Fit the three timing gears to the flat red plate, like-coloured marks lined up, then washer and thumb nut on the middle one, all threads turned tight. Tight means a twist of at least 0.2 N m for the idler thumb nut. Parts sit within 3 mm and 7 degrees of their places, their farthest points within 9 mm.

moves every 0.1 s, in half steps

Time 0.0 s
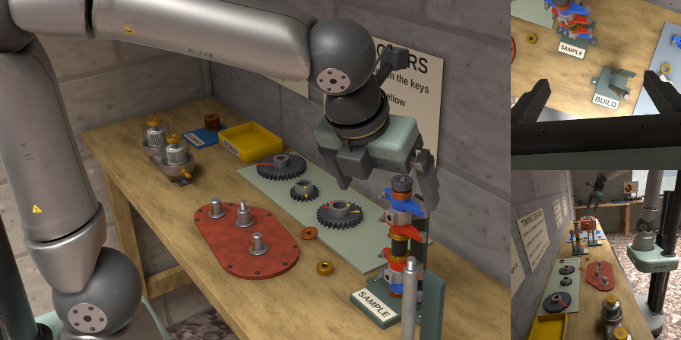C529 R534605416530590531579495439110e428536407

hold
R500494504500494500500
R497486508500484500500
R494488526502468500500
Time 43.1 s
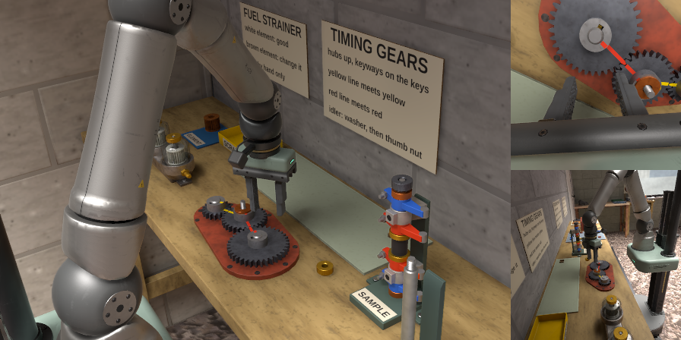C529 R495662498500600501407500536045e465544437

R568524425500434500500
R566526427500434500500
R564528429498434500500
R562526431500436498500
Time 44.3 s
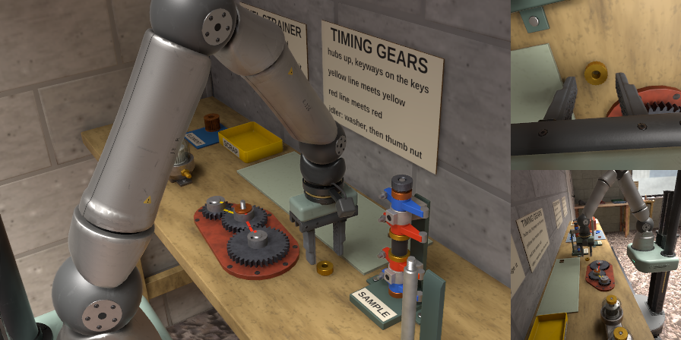C529 R518671473500600500408500460045e478546426

R500510500
R500518500
R500524500
R500526500
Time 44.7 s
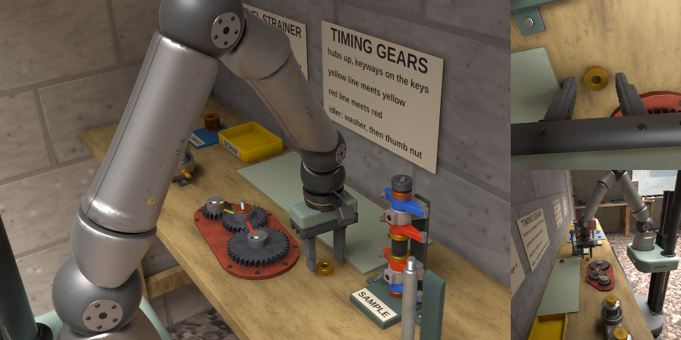C529 R518675473500600500408500460045e480548427

R500522500
R500514500500500498500
R500508500
R500504500
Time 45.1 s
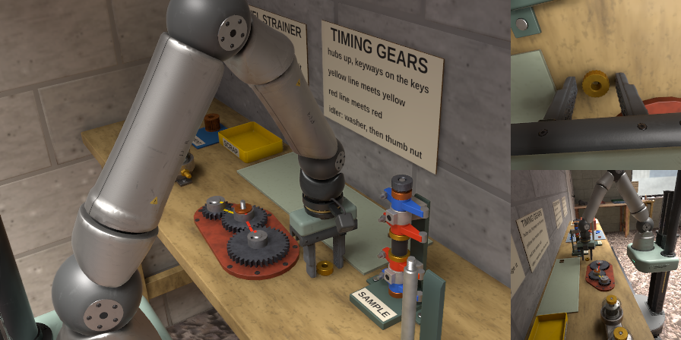C529 R518678473500600500408500460045e482549429

R500502500
hold
R500500500500500500460
R500500500500500500460
R500500500500500500460
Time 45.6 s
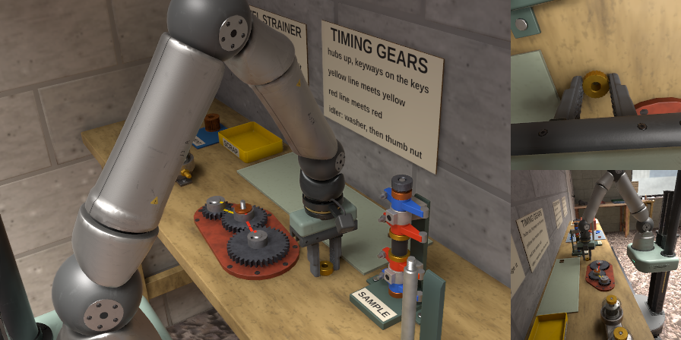C529 R518678473500600500408500460029e482549429

R500500500500500500490
R500500500500500500490
R500500500500500500490
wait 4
R496490498500496500500
R488478495500490500500
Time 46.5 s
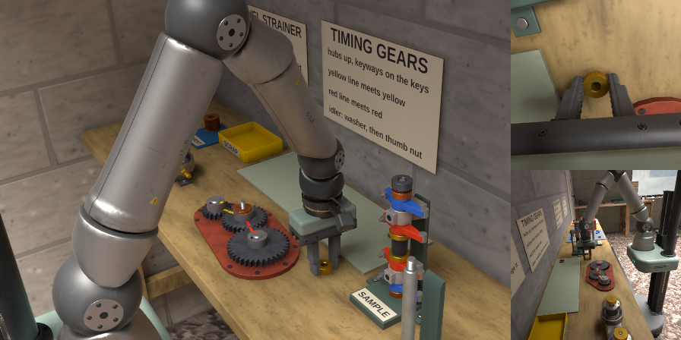C529 R517677473500600500409500458029e482549428

R466464499500470500500
R441456507500450500500
R430454524500440500500
R430460542500438502500
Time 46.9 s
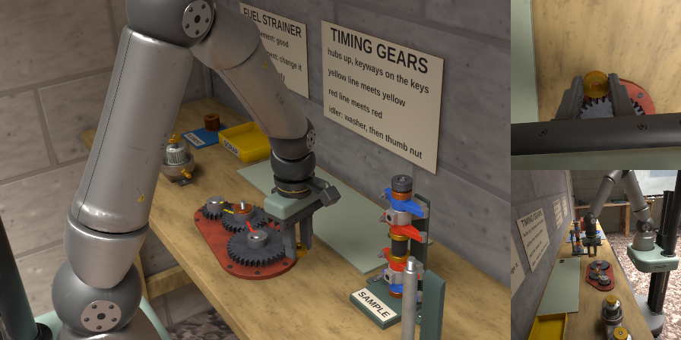C529 R505668476501600500432501427029e472543424

R433466555498436502500
R435468561500436500500
R436472567500436500500
R442476571500436500500
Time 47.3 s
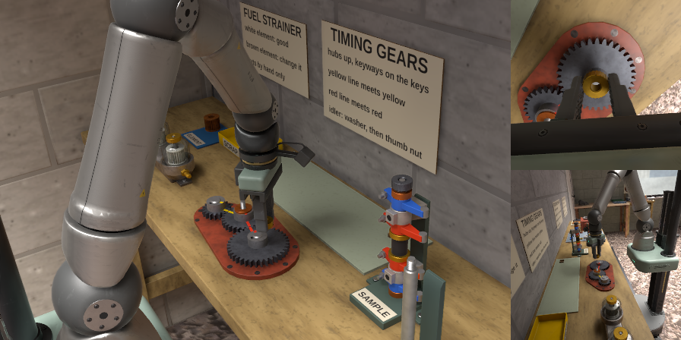C529 R490661490501600500475500403029e467542426

R446480576500438502500
R451482578500438502500
R463492581500438500500
R473500578502442500500
